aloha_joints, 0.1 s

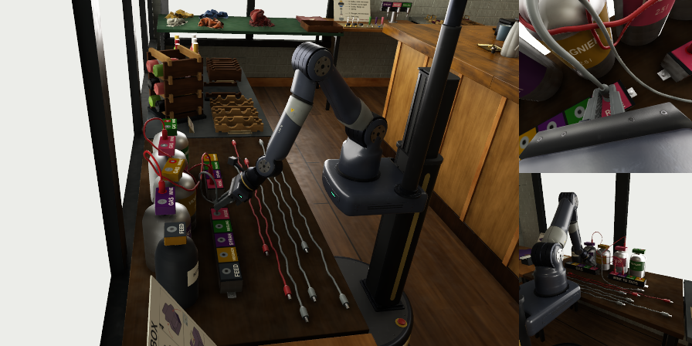R joints -20 51 103 -117 27 146, 573 94 84, 68 -18 -71, -25 -97 0, 16. Torso joints 513. Base. Camera 698 1295 891, -18 -85 -49, -98 17 6
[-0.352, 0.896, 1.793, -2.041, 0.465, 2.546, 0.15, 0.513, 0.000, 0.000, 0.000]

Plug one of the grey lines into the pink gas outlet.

[-0.352, 0.920, 1.788, -2.074, 0.474, 2.583, 0.00, 0.513, 0.000, 0.000, 0.000]
